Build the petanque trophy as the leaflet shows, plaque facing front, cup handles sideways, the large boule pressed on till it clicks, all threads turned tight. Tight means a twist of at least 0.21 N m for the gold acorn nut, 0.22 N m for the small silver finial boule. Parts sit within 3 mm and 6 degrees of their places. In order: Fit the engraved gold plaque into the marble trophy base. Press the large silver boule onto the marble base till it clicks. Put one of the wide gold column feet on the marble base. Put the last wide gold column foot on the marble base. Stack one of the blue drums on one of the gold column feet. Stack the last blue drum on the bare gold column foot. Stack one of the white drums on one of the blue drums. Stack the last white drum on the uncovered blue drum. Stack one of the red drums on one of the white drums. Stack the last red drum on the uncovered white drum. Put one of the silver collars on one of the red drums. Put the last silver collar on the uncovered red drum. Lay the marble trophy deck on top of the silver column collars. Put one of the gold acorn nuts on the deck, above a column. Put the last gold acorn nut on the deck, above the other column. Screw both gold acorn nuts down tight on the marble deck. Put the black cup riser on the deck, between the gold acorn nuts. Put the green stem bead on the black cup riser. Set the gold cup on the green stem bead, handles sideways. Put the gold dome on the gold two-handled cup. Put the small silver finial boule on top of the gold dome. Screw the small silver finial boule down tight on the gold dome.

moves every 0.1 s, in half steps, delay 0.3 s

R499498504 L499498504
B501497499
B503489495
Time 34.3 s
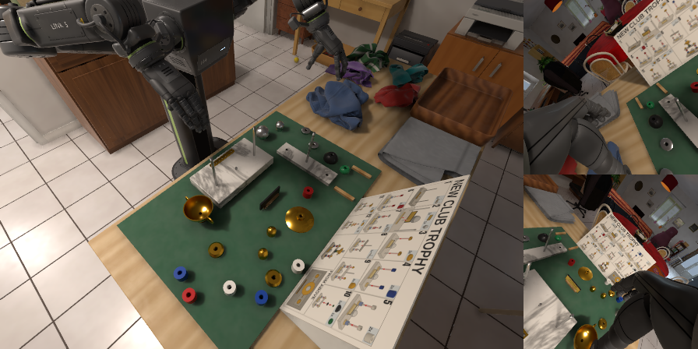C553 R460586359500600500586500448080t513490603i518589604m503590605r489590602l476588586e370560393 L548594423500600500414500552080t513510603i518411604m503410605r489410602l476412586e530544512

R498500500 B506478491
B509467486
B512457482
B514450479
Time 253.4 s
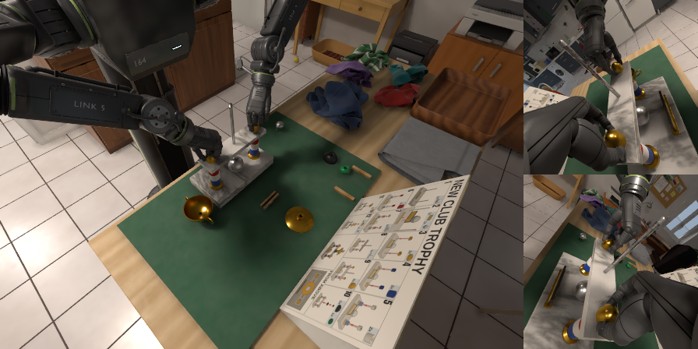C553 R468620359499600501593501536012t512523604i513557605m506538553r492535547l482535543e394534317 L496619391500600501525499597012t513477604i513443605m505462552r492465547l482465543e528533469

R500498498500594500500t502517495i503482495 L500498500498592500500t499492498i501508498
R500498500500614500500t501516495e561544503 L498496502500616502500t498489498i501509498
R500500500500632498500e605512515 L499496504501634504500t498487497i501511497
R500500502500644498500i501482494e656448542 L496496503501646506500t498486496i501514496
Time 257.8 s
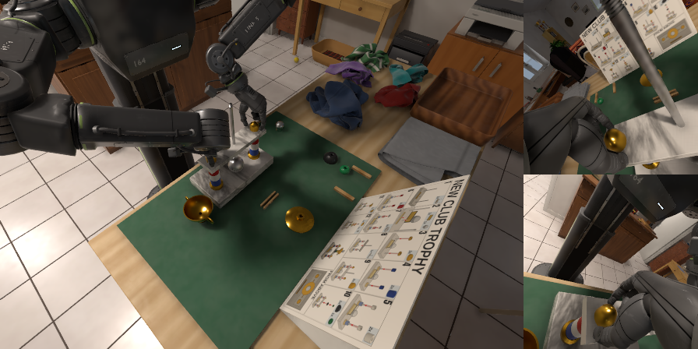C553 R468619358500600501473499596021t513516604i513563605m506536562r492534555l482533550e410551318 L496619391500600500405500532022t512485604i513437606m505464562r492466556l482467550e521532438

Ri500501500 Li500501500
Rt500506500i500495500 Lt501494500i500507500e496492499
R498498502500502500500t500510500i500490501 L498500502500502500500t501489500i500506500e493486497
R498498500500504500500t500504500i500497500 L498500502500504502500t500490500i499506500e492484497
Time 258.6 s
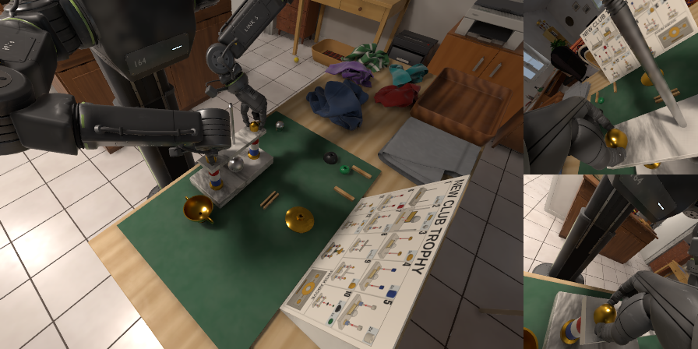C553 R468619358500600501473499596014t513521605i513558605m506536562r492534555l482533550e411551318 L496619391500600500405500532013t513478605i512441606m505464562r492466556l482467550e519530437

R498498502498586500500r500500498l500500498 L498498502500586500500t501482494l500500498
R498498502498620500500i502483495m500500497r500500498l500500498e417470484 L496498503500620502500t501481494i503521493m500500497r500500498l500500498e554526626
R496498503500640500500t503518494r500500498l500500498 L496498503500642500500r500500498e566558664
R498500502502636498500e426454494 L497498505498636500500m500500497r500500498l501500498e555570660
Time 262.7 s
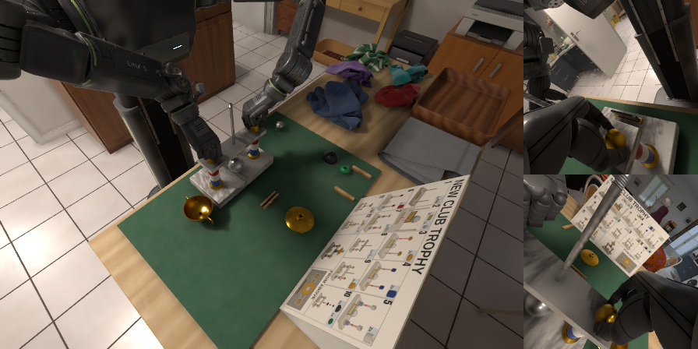C553 R468620359498600501580502440015t515520605i513559605m506537553r491536547l482535543e416529325 L496620391502600501594498534015t514480604i512441606m506463553r491464547l482465542e531549461

R500498500501414496500t499498500i500501500m500499507r500499503l501498505e439518486 L494496503496416503500i500498500m500501506r500501504l500501503e486440504
R500498500502428498500m499500505r501498504e465504495 L492494503497430505500m500500505r500501506l501501505
R500496502502440498500r500498503l500500502 L492496503499442504500m500500504r500501504e503512518
R500496502502446498500t499500500m500500502r500499503l500500501 L494496501498448502500l500501503e510544529
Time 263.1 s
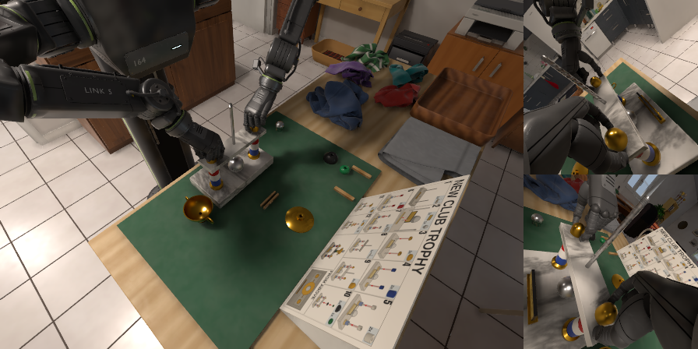C553 R468620359498600500600502498021t514516605i513564605m506536558r491535550l482534545e397538316 L497620391502600501556498583022t513485604i512436605m506464558r492465550l482466545e530540470

R501498504502450498500m500500501l500500501 L498498500498450500500e512564531
R500498502502452498500e545428532 L500498502498450500500r500500501l500500501
R502498498500452498500r500501501l500500501e531458520 L502498502498448500500
R504498497498446498500 L500498500500442500500
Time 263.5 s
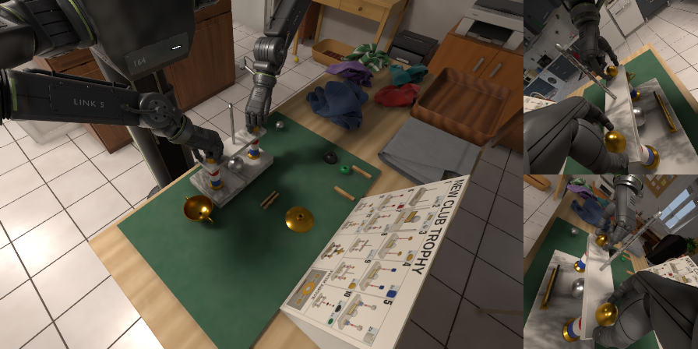C553 R468620359499600500595501532022t513515605i513563605m505536562r492533554l482533548e393536316 L496619391500600501528499596022t513485604i512436605m506464562r492466554l482467549e530539472

R502498500500438498500 L498498500500436498500
R498498502502430500500r500500501e467614464 L498498498498430498500
R494498501504422499500 L498498498498424498500
R494496501502402500500 L498500498498402500500e502518429
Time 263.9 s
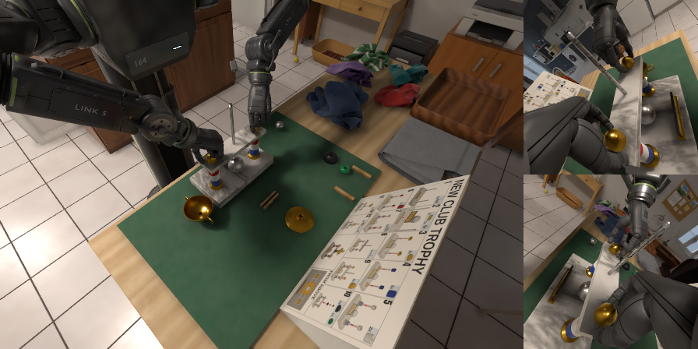C553 R468620358499600499583501556022t513515605i513563605m505536562r492534555l482533550e397529319 L496619391500600501499499600022t513485604i512436605m506464562r492466555l482467550e531547475

R496498501502378498500 L498500500500380500500e491484378
R498496502502360498500 L496500501500362500500e462408322
R499498504504356497500e602530520 L498498500500358498500e429358298
R499496504504384499500 L504496501499386494500e419364332
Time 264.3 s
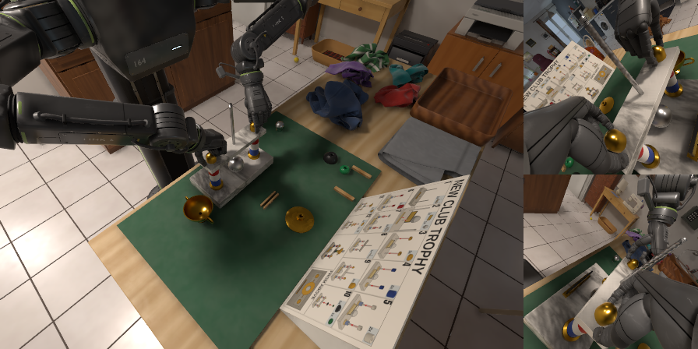C553 R468620358499600499551502586022t513515605i513563605m505536562r492534556l482533550e394545315 L496619391499600501457499590022t513485604i512436605m506464562r492466555l482467550e532552470

R499498504502422500500 L507494505501422492500e434406390
R499496504500458500500 L507494505501458494500
hold
hold
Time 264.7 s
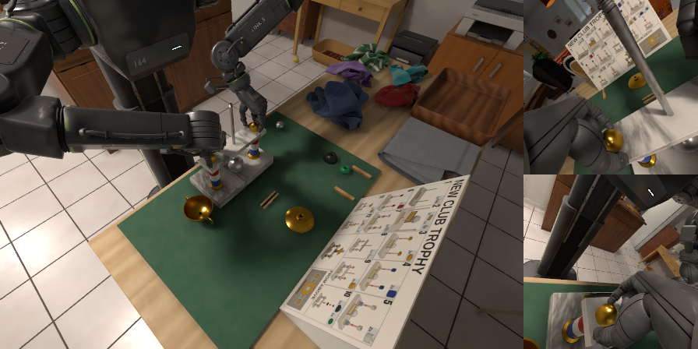C553 R468620358500600500484500599022t513515605i513563605m505536562r492534556l482533550e406551316 L495620390498600499410498543022t513485604i513436605m506464562r492466555l482467550e525537444

R500500502
L498500502
hold
hold
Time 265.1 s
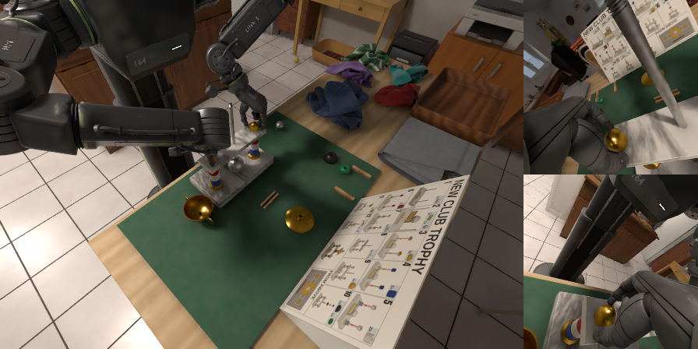C553 R468619359500600500472500596022t513515605i513563605m505536562r492534556l482533550e410552318 L496619391500600500405500531022t513485604i512436605m506464562r492466555l482467550e520531437

hold
hold
R500500502
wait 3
R498498502500502500500t500506500i500495500 Lt500494500i500506500e495492497
R498498502500504500500t500511500i500489500 L498498502500502500500t500489500i501511500e491484495
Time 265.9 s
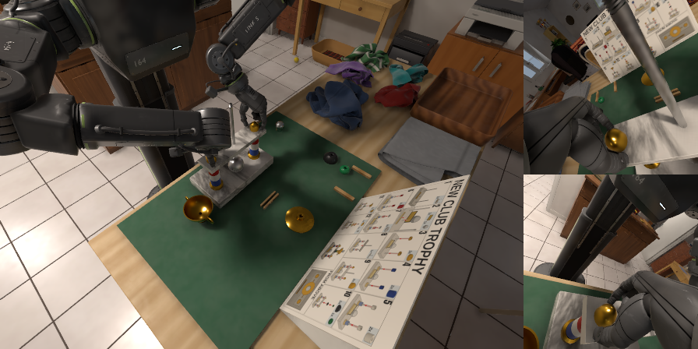C553 R468620358500600500472500596022t513515605i513563605m505536562r492534556l482533550e411552318 L496619391500600500405500531022t513485604i512436605m506464562r492466555l482467550e520531437

R498498502500506500500t500505499i500496499 L498498502500504500500t500495499i501505499e487478494
R498500502500508500500t500501500i500499500 L498498502500508500500t500490498i501510497m500500498r500500498l500500499e487476496
R498500502500514500500t501507498i501493498r500500499 L498498502500514500500t501485495i502517494m500500497l501500498e485472496
R498498502500526500500t501514496i501485496m500500498r500500498l501500498 L498498500500526500500t501484495i502518494r500500497
R498498502500562500500t502520494i502480494m500500497r500500497 L498498500500562500500t501483495i503519494m500500497l501499498
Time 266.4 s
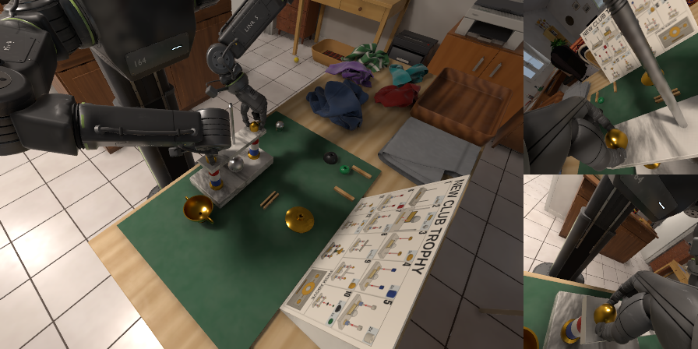C553 R468620358500600500474500596013t512521605i513558606m505536562r492534556l482533550e410552318 L496619391500600500405500532013t513479604i513441606m506464562r492466555l482467550e519529436

R498498502500600500500e427482482 L498498502500602500500t501487497i503516496m500500497r500500498l501500498e544512595
R498498502500630500500i503482494m500500497r500500498l500500498 L496498503500632500500t501492498i502510498r500500498l500500498e567546646
R498498502500640500500r500500498 L497498505498640500500t502490497i502511497m500500497r500500498l500500498e568570668
R498498502502620498500m500500497r500500498l500500498 L498498502496620501500t503488497i502514496r500500498l500500498e551566646
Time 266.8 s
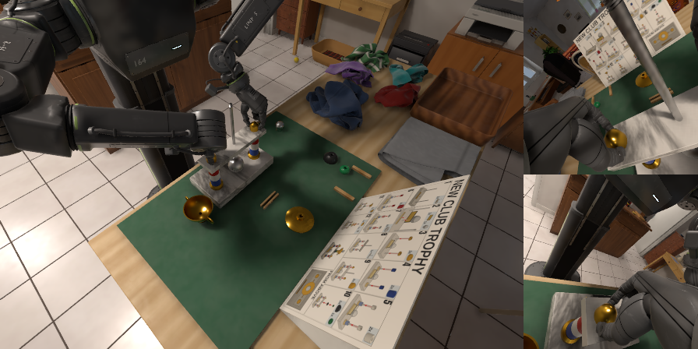C553 R468620359500600500487500599011t512523604i512556605m505536560r492534554l482533548e408551317 L496619390500600500410500544011t513477604i512443605m506464559r492466552l483467548e518526437

R498498502504592497500 L498498502496592499500t503486496i502516495m500500497r500500498e529548603
R498498500504568497500m500500497r500500498l501501498 L498498500496568499500t503485496i503519495r500499498l500499498e516530570
R498498500502556498500 L498498500498556500500t502484495i503519494m500499498e509518549
R498498500500552500500 L498498502498552502500r500499499e503506532
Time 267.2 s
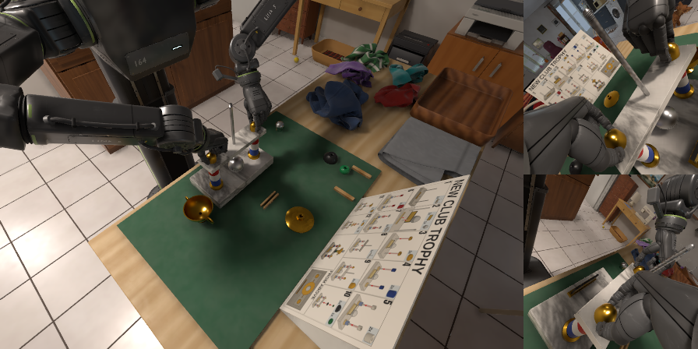C553 R468620359499600499552502585011t512522604i513555605m505536557r492533551l482533546e396545315 L496619391499600501459498591011t512477604i512442605m506464555r492466550l482467545e527533459

R496498503500550500500m500501499r500501498l500500499e535422531 L498498502500552502500m500499499r500499499l500499499e499496520
R495498505502550500500e505474509 L496498503500552500500e497486508
R495498505502550500500 L496498501500550500500e493476495
R496498503502552500500e453578470 L496498501500550500500
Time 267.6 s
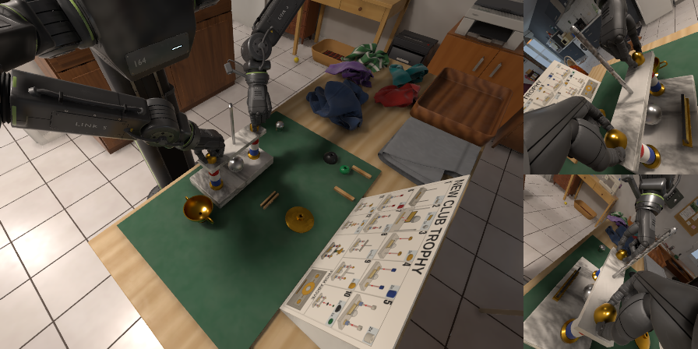C553 R468620358500600500578500562011t513522604i513555605m505536554r492533549l483534544e396534317 L496619391500600500492500600012t512477604i512443605m506463553r492465548l482466543e529537468

R498498500500552498500e455590470 L496498501500550500500e476436457
R498498500500554498500 L498498502500550500500e480448458
R498498500498556498500 L500498500498550498500
R498498500498572500500 L498498498498568498500e526582527
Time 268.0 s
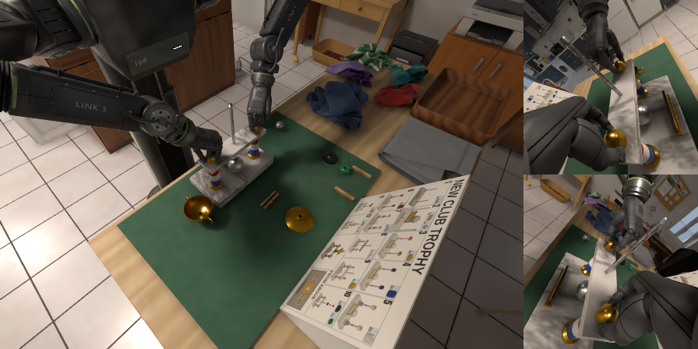C553 R468620359499600501592501540011t510523604i512556605m505537553r492534548l482534544e394534317 L496620391500600501520499598012t512477604i512443605m506462552r492465547l482465543e528533469

R498498500498592500500t506519494m500501499r500501499l500501499 L498498500500590500500
R500498500500614500500e557546502 L496498503500614502500
R500498500500632498500e601520516 L499498504501632504500t500481494i503515495r499499499
R498498502500644498500e647462538 L497498505499644506500
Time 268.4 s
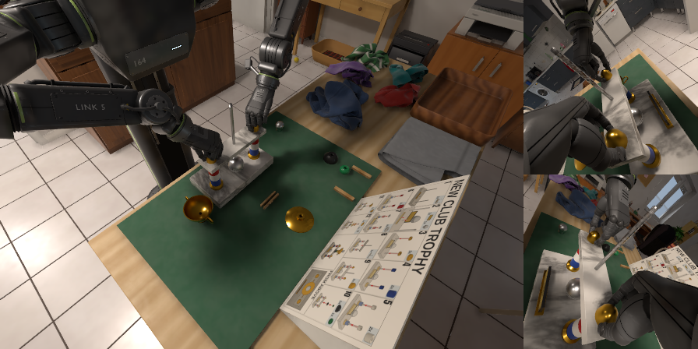C553 R468620359499600500599501512011t510523604i513556605m505537553r492534548l482534544e391545314 L496620390501600501547499589012t514478604i512444605m506462552r492465547l482465543e527530466

R499498504498650500500e687392582 L497498505499652506500e496548404
R498498500496634501500e676372602 L496498503501636506500t499483495i502518495
R496496499492592501500 L496496503501594504500
R496496499492552501500t509518494r499501500 L496496503500552502500
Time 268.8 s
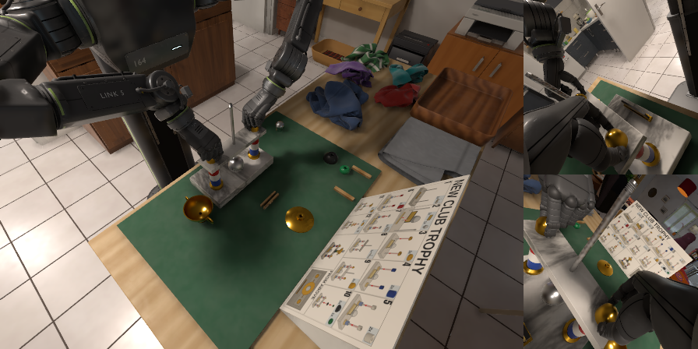C553 R468620359499600502586502450011t510524604i513557605m505538553r492535547l482535543e402548316 L497620390502600501590498543012t514477604i513443605m506462552r491464547l482465542e531548465

Lt498486496i503516495
Lt498484495i503517494
Rt511519494 L496498501t498483495i503518494
R498498500500498500500 L498498500500498500500
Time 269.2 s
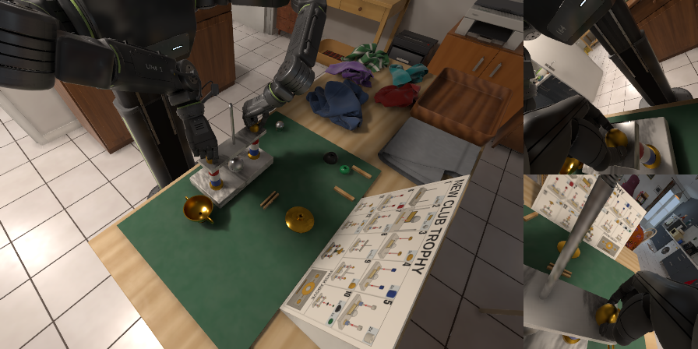C553 R469620359500600501546501411011t508523604i513556605m505538553r492535547l482535543e423533328 L496619391499600500599501487012t515477604i512443605m506462552r491464547l482465542e530551453

L498498500500498500500
Rt513519494
hold
hold
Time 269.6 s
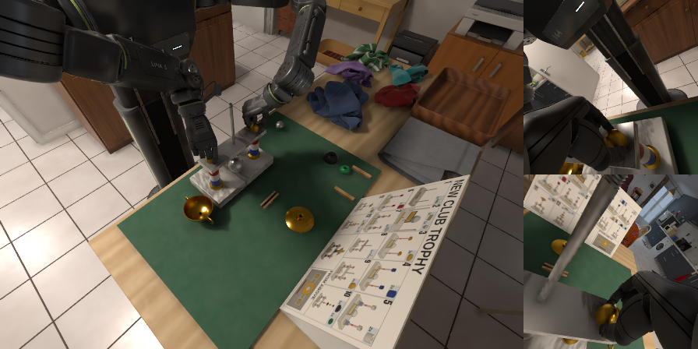C553 R469620359500600500544500410011t508523604i514556605m505538553r491536547l482535543e425532329 L496619391499600500599501484012t515478604i512444605m506462552r491464547l482465542e530551453

L496498499500494498500t498489497i502511497
L495500497500482498500t499498500i500502500
L496500499500446498500t500501500i500499500
Rt514520493 L498500498500404498500t500501500i500499500e510486571
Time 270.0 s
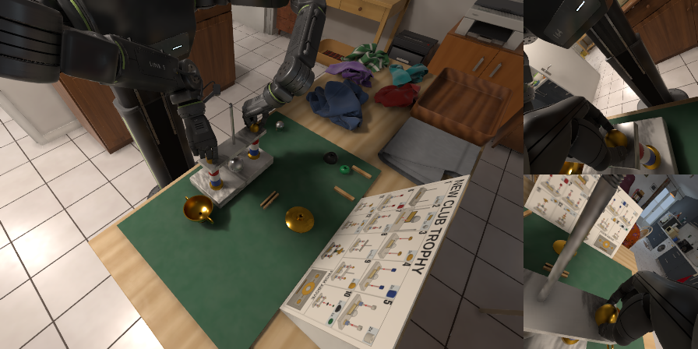C553 R469620359500600500545500411011t508523604i514556605m505538553r491536547l482535543e424532328 L496619391499600500599501485012t515478604i512444605m506462552r491464547l482465542e530552453

L498500500500372500500t500501500i500498500e509472592
L498498502498358500500t500502500i500497500
L498496502498362502500t499504500i500496500m500501503r500501502l500501502
Rt509520493i502483495 L498496502496376503500i500495500m500501505r500501503e493452553
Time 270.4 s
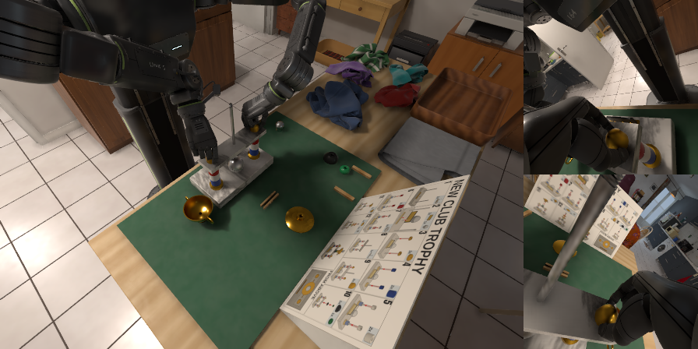C553 R468620359500600500545500411012t509523604i514556605m505538553r491536547l482535543e424532328 L496620390501600500599499515015t515480605i512442605m506462552r491464547l482465542e531551457

L496496501497412505500t498503500m500500506r501503504l501502505
R500498502 L494496501495450505500i500497500m500500505r500501505l500500503
Lm500500505l500500502
Lr500499503l500500501
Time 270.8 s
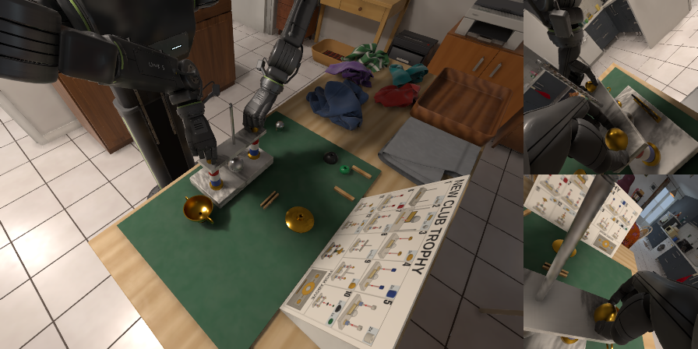C553 R468620358500600500545500410012t514523604i512556605m505538553r491536547l482535543e424532328 L497620390502600502564497577020t514484605i513438605m506463556r491465549l482466544e531543469

L498500502500498500500i500501500r500500502l500500501
Lr500500502l500500501
Rt507519493 Ll500500501
Lt500498500i500502500l501501502
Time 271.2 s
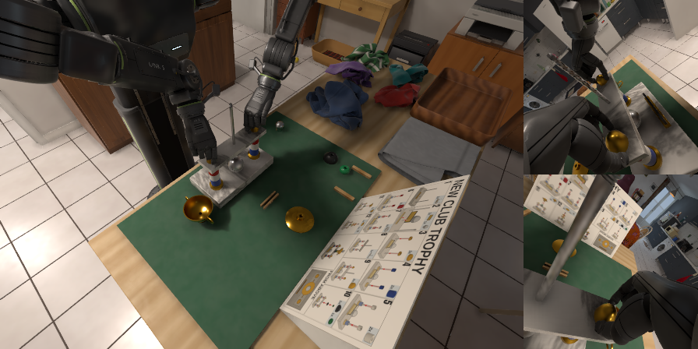C553 R468620358500600500545500410012t514523604i512556605m505538552r491536547l482535543e424532328 L496620390500600500552500585022t513485605i513436605m506463562r492466554l482467547e530541471

Lt500492500i500507500e503512504
L498498502500504500500t499494500
Rt506519494i503483494 L498498502500506500500t500494499i501505499e505524509
L498498500500508500500t501489497i502509497m500500498r500500498l500499498e505524507
L498500500500512500500t501482494i502515495m500500497l501500498
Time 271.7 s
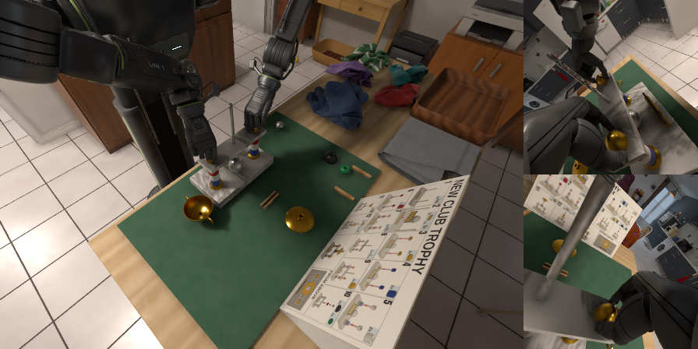C553 R468620358500600500545500410012t514523604i512556605m505538552r491536547l482535543e424532328 L496620390500600500552500585016t513481605i513441605m506463562r492466555l482467550e530541471

L498498500500522500500t501482495r500500497l501500498
L498498500500546500500t501482495i502515496m500500497l501500498
L498498500500570500500r500500498
L496498501498566500500i502515495m500500497r500500498l500500498
